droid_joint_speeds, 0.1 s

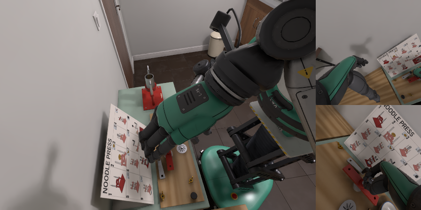R joints 52 34 -69 103 26 -69 54, 507 -45 86, 1 0 -100, 98 22 1, 4, tips 15 36 124, 24 52 125, 6 58 125, -10 40 61, -21 40 55. L joints 107 33 -51 88 67 -112 43, 512 155 562, 0 0 -100, -100 0 0, 96, tips 15 12 123, 21 -106 124, 4 -106 125, -13 -107 122, -28 -104 102. Torso joints 289. Base. Camera 553 306 837, -4 -66 -75, -98 17 -9

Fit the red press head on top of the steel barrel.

[0.02, 0.00, 0.02, 0.03, 0.03, -0.04, -0.01, 1.00, 0.000, 0.000, 0.000, 0.000, 0.000, 0.000, 0.000, 0.000, 0.000, 0.000, 0.000, 0.000, 0.000, 0.000, 0.000, 0.00, 0.00, 0.00, 0.00, 0.00, 0.00, 0.00, 0.00, 0.000, 0.000, 0.000, 0.000, 0.000, 0.000, 0.000, 0.000, 0.000, 0.000, 0.000, 0.000, 0.000, 0.000, 0.000, 0.000, 0.000, 0.000, 0.00]
